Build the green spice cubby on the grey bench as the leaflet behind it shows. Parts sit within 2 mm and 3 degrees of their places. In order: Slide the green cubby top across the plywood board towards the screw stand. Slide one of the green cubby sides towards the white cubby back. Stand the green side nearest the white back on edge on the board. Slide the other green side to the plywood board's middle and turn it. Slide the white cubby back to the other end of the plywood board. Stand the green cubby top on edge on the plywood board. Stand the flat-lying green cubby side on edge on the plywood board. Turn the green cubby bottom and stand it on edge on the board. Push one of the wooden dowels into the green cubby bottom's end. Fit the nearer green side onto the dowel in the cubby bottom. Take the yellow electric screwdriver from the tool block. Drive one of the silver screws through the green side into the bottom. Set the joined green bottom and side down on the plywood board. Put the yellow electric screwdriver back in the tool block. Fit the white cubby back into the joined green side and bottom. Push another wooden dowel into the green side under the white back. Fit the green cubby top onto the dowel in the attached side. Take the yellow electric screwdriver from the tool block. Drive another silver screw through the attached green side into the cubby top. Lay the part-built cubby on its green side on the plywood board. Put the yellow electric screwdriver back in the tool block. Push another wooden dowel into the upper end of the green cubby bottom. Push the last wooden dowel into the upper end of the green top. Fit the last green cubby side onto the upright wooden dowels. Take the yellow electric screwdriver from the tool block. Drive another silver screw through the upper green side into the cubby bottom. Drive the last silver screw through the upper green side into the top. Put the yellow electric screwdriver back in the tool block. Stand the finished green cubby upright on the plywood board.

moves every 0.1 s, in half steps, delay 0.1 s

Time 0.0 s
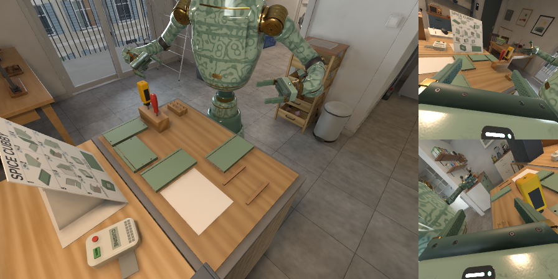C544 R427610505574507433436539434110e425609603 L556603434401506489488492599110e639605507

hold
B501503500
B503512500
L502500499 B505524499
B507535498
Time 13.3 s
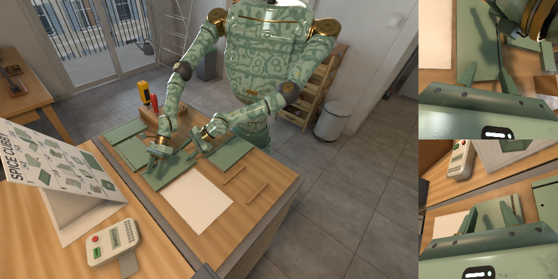C544 R445662371473565429427534559051e471601476 L473661401427567486452465581050e579599424

hold
R502502504 L502504504
R504504509 L506506508
R515506524 L515506524
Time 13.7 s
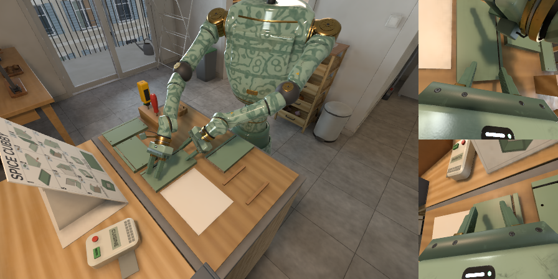C544 R445663371473565429427534559050e471601476 L473661401427567486452466581050e579599424

R527508540 L528508542
R537508558 L537508558
R544508568 L543508566
R548510573 L546508569
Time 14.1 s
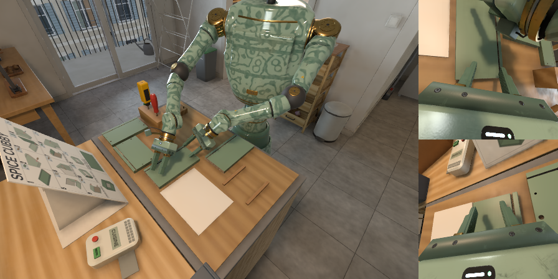C544 R449662378472564428426534559050e465606486 L478661408427567485452466581050e587603421

R547508571 L545506572
R546508573 L545506570
R545508576 L544506568
R540508579 L541506563
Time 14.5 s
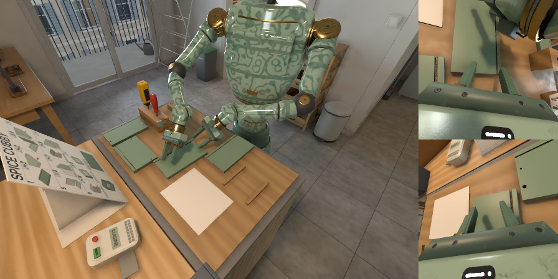C544 R458662392472564428426533559050e460611500 L487661421427567485452466581050e598610421

R536508580 L541506556
R533508582 L540506550
R530510581 L538506540
R526508583 L534506533
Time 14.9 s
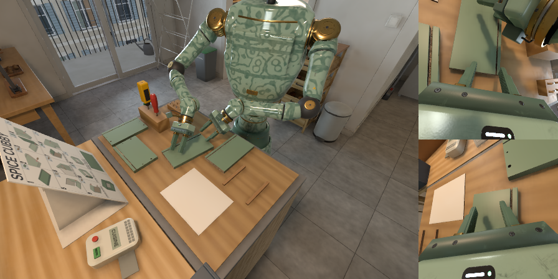C544 R465662407472564428426533558050e457614513 L496661432427567485452466581050e606616423

R523508586 L532506527
R523510586502502495500 L526506523
R524510583 L522504519
R524510583 L517504514
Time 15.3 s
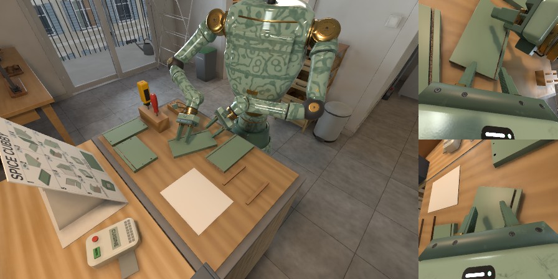C544 R469662424472564428426533558050e454613527 L502661438427567485452466581050e611618425

R523510584 L512506512
R523510584 L505506511
R520510583 L500506511
R521512591 L487508501
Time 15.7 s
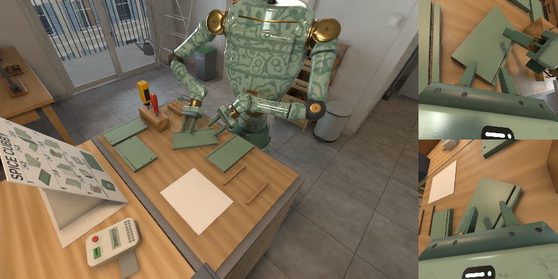C544 R474662439472562427426534558049e453610539 L505661441427567486453466581050e613619425

R521512591 L472508497
R519512586 L455508494
R518512569 L444508488
R514512551 L435508483e446494511
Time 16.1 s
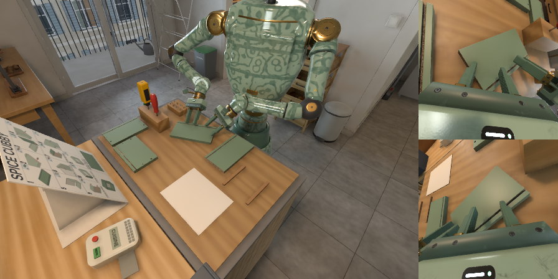C544 R478662457472563428426533559050e452605551 L500661441428567485452466581050e608619426

R508512538 L440508488
R504512524 L457508493
R502512514 L474508496
hold
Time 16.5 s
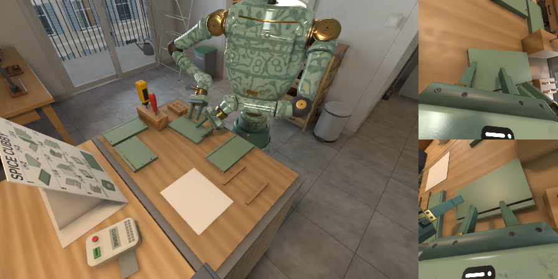C544 R480662465472564428426533559050e451601555 L489661438428567485452466581050e598617428

hold
hold
R507512506 L497508497
R511512506 L501508497
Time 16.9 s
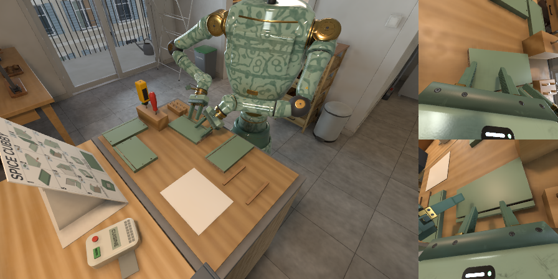C544 R480662465472563428426533558050e451601555 L488661438428568485451466581050e597617428

R522512505 L512508497
R535512504 L524508496
R543512503 L535508495
R534512498 L535508495
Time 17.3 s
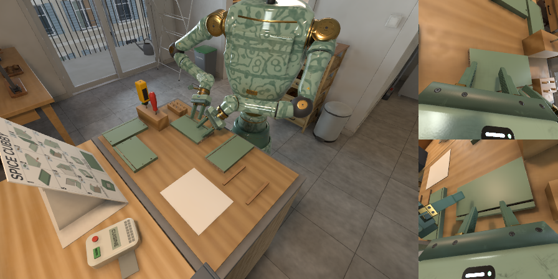C544 R484662466472564428426533559050e453604556 L491661438427567486452466581050e600617427

R528512498 L526508495
R527512501 L524508496
R522512501 L520508495
R518512501
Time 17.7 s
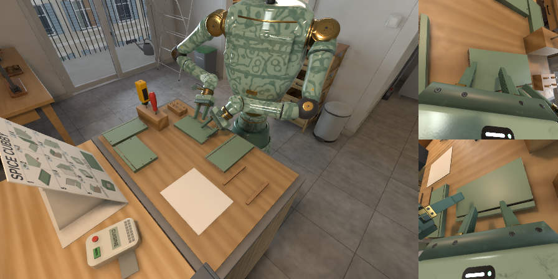C544 R488662465471564429426532559051e456609555 L496661438427567486453466581049e605618426

hold
hold
R512502501 L507498497
R512492501 L508488494
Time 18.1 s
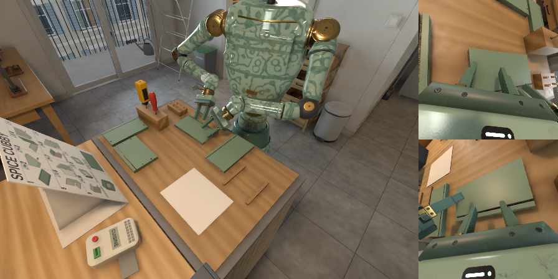C544 R489662465471564429426532559051e457610555 L496661438427567486453465581049e606618425

R498476495 L508466490
R485462487 L511448486500496500500
R465470470498502496500 L528440470498490501500
R446484452 L546440451498486501500
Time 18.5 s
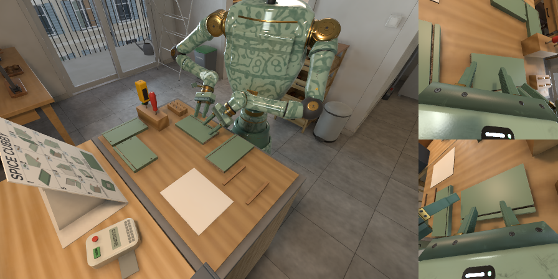C544 R488657463473565429427534559051e455608554 L499654435428567485451466580050e608616423

R429496435498504496500 L560438433499482503500
R419504427499504498500 L566442427499480503500
R414502425497506499500 L569440425498478501500
R412498426497506499500 L571440424496478502500
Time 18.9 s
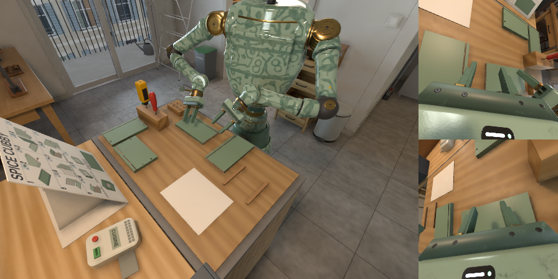C544 R472657449472565429429536561051e450604548 L512641422429566474441466573050e619611417

R413492428499508498500 L571440424496478502500
R414484427501512497500 L571440424497478503500
R415474429502516499500 L573438423499478503500
R416468430502520499500 L574440425498478501500
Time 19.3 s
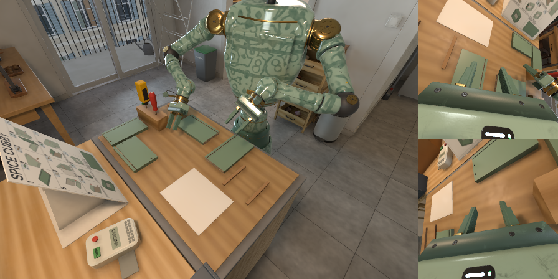C544 R453654434468565431435538566051e447603539 L527628406433564462431466564050e632604412

R419464431505524502500 L572440426496480502500
R420462429508528503500 L574438425496480502500
R425468426509530505500 L572440426498480501500
R429478425510530507500 L572440426498478501500
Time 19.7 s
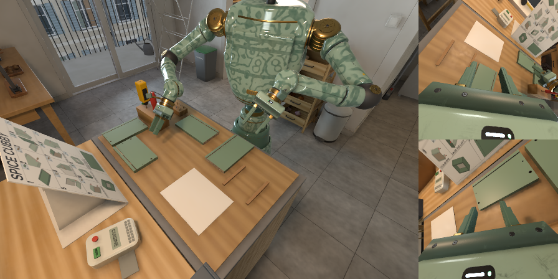C544 R436647419455567441448534578051e448604524 L542615390439563452423466554050e645594410

R441490437508524507500 L572442430497478503500
R457496454507516506500 L569444434497480503500
R478498475503508503500 L552456450498486501500
R492500493501504502500 L534472467498490501500
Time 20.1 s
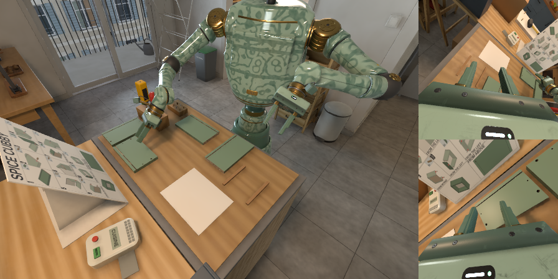C544 R424645406445568452459528587051e452605506 L557603376445561442416465542050e657584411

L517486484
hold
hold
hold
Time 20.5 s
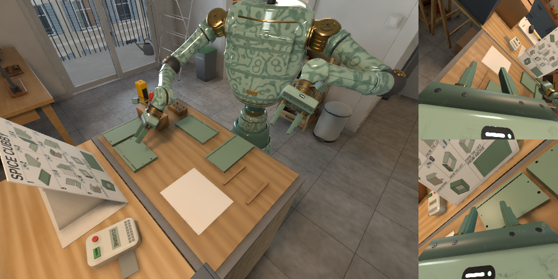C544 R424645406444568452460528587051e453605504 L560600373447560440415465540050e660582412

R497508497
R492518493
R485532487
R479542483501500502500
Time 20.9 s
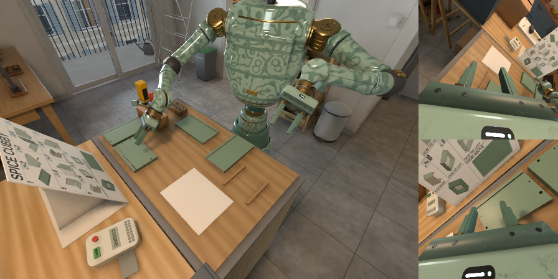C544 R423648405444568452460528587051e454605503 L560601373447560440415465540050e660582412

R477550482
R479550483
R486544489
R491534495 L501498502
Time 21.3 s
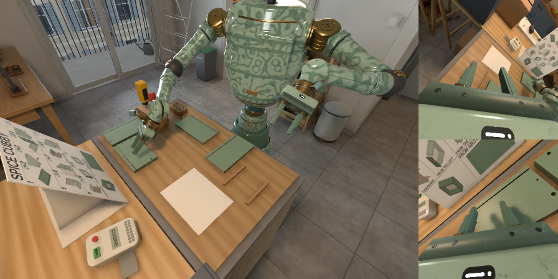C544 R418658401444568453460527587051e457606497 L560601373447560440415465540050e660582411

R497522499
R500514500
hold
R500502500
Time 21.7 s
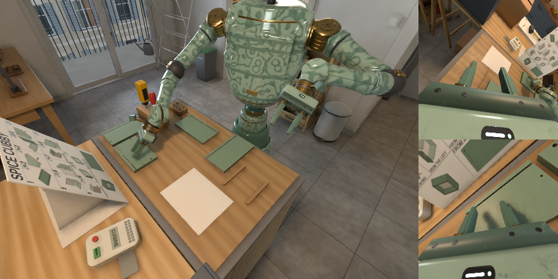C544 R417663400443568453460527587051e459607495 L560600373447560440415465540050e660582412

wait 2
R500502500
R500504500
R502506499
R504508498
R517508494
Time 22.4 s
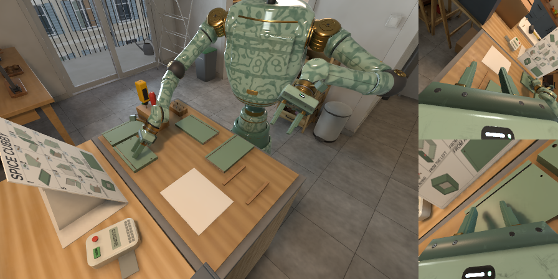C544 R417663400443567453460527587051e459607495 L560600373447560440415465540050e660582412

R534510489
R559510480
R569510478
R576508474
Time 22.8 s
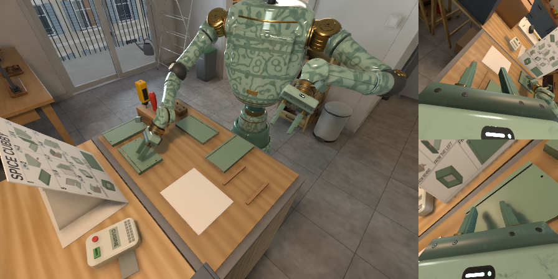C544 R426663397443567453459527587050e462609493 L560601373447560440415465540050e660582412

R576508474
R578508474
R576508474
R567508479
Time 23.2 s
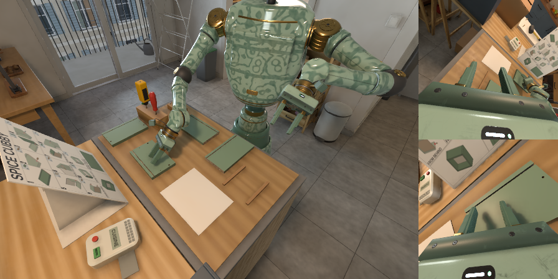C544 R441663392443567453459526587050e469612489 L560601373447560440415465540050e660582412

R550508484
R531508491
R515508495
hold
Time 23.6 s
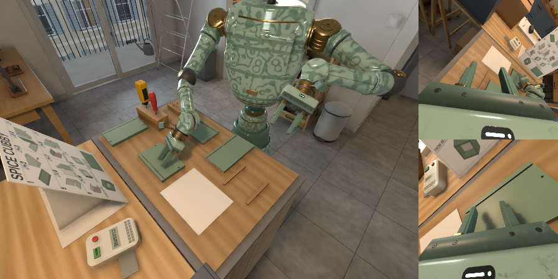C544 R450663389443567453459526588051e474613485 L560600373447560440415465540050e660582412

hold
R504500500 L497516499
R504488500 L494536496
R510470502497498497500e485494507 L489566496500502500500
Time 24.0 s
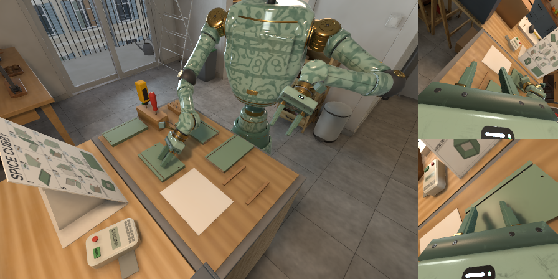C544 R450663389443568453459526587051e474613485 L560603373447560440415465540050e660582412

R519454503497494499500 L488590497498504501500
R544450504496486500500 L486606498497504499500
R571452507496478500500 L485606496497504499500
R593456511494472501500 L488592497498504501500
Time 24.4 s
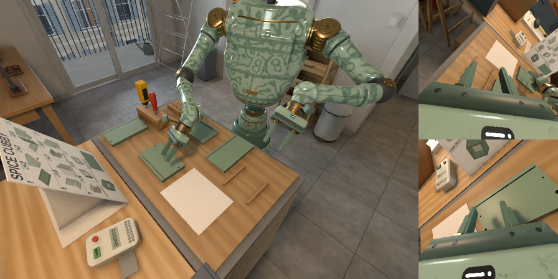C544 R457654389447567447453529584051e471613487 L557622371446560441416466542050e658590414

R606458511492468501500 L491568500
R612460511492466501500 L494538501498502501500
R615460512492464501500 L498516501
R616460514492464501500
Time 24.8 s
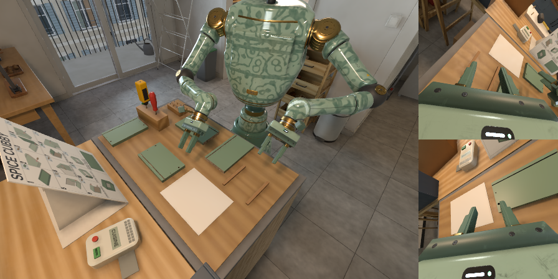C544 R479645391461563433435533569051e471616493 L555634371445559441417466544050e656597417

R614462514492466501500
R598466513494470501500
R579472510496476500500
R547484507496486500500
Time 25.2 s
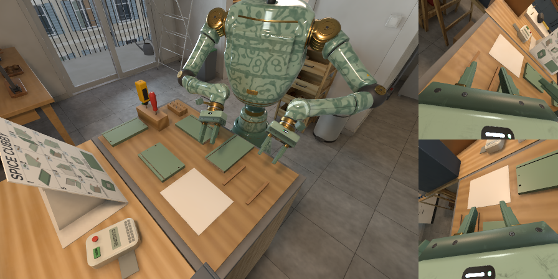C544 R501637394477559423421535550051e472618493 L555635371444559441417466544050e656598417

R523492503497492499500
R507498501
hold
hold
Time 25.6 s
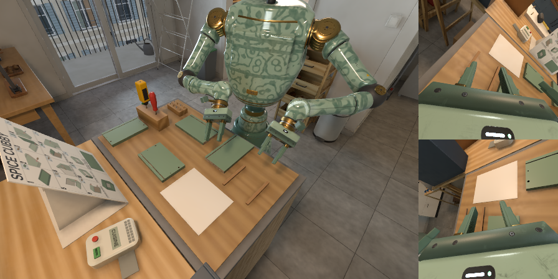C544 R506636394481558421419536546051e472618493 L555635371445559441417466544050e656597417

B500498496
L500500500 B500494484
B500487467
B499481450
B498476438
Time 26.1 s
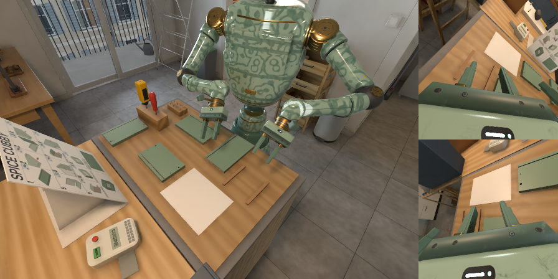C544 R499636399477558422421536550051e469618499 L546635372442559444419466548050e649597414

B498474433
B498474432
B498476436
B499479446
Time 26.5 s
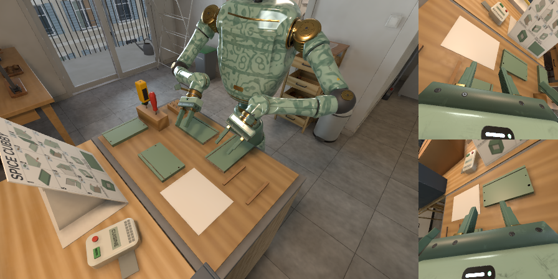C544 R468636421463558427432536564051e459618524 L510635386432559456430466562050e620598407

B500485461
B500491478
hold
hold
